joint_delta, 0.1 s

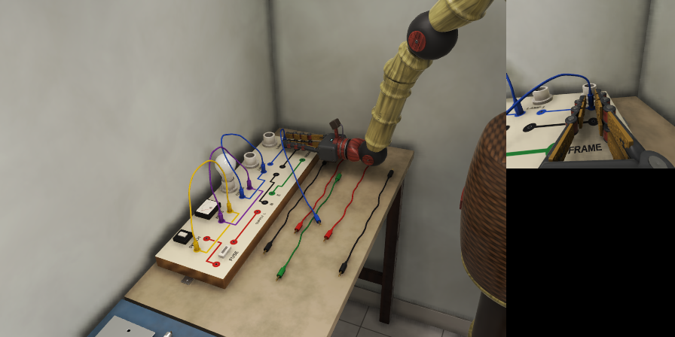R joints 26 56 73 33 156 69 7, 750 -236 60, 99 -6 -10, -7 -100 -1, 19. Torso joints 394. Base. Camera 145 1004 878, 43 -71 -55, -88 -46 -9

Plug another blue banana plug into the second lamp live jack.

R498447508536496455503501 B500500500
